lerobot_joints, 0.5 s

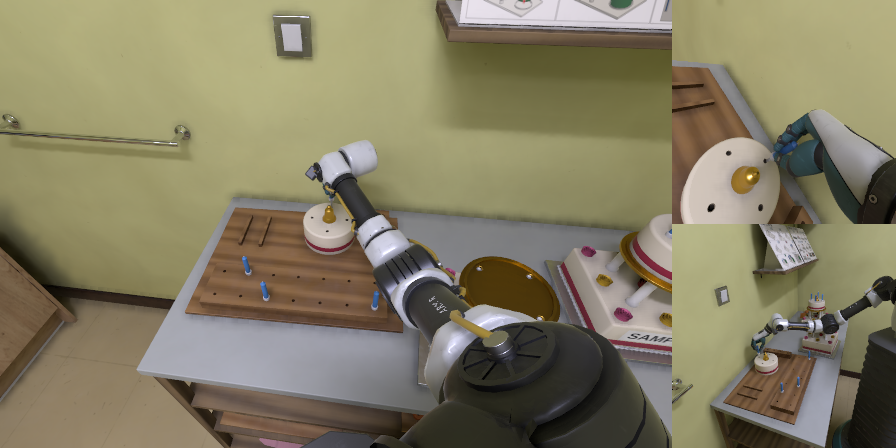R joints 37 30 60 20 -56 4, 610 -523 142, 12 -4 -99, 94 -31 13, 1, tips 15 39 124, 23 52 125, 7 59 125, -10 43 56, -22 42 51. Torso joints 451. Base. Head -41 44. Camera 54 -60 717, 54 -47 -70, -66 -76 0
{"j1.pos": 37.3, "j2.pos": 29.7, "j3.pos": 60.3, "j4.pos": 20.2, "j5.pos": -56.1, "j6.pos": 4.3, "grip.pos": 1, "thumb_x.pos": 15.0, "thumb_y.pos": 39.3, "thumb_z.pos": 124.1, "index_x.pos": 23.2, "index_y.pos": 52.5, "index_z.pos": 124.7, "middle_x.pos": 6.7, "middle_y.pos": 59.0, "middle_z.pos": 125.3, "ring_x.pos": -10.0, "ring_y.pos": 43.2, "ring_z.pos": 55.6, "little_x.pos": -21.8, "little_y.pos": 41.5, "little_z.pos": 50.6, "t1.pos": 450.8, "forward.pos": 0.0, "left.pos": 0.0, "turn_left.pos": 0.0, "pan.pos": -41.0, "tilt.pos": 43.9}

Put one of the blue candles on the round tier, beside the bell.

{"j1.pos": 37.3, "j2.pos": 29.1, "j3.pos": 57.9, "j4.pos": 20.1, "j5.pos": -53.8, "j6.pos": 3.7, "grip.pos": 0, "thumb_x.pos": 13.1, "thumb_y.pos": 52.3, "thumb_z.pos": 119.4, "index_x.pos": 23.4, "index_y.pos": 51.7, "index_z.pos": 123.6, "middle_x.pos": 5.9, "middle_y.pos": 47.8, "middle_z.pos": 120.2, "ring_x.pos": -10.1, "ring_y.pos": 43.5, "ring_z.pos": 55.4, "little_x.pos": -21.1, "little_y.pos": 40.7, "little_z.pos": 51.3, "t1.pos": 450.7, "forward.pos": 0.0, "left.pos": 0.0, "turn_left.pos": 0.0, "pan.pos": -40.9, "tilt.pos": 43.9}
